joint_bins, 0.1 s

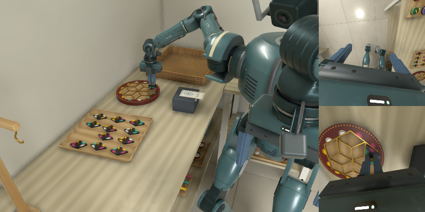R joints 74 141 -109 92 -79 62 -79, -35 -668 72, -2 -1 -100, -43 90 0, 11. L joints 137 18 -124 62 -45 98 -145, 516 152 426, 0 0 -100, 0 -100 0, 110. Torso joints 350. Base. Camera 832 207 749, -60 -57 -56, -67 74 -4

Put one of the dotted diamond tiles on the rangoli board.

128 128 128 128 128 128 128 0 128 128 128 128 128 128 128 255 128 128 128 128
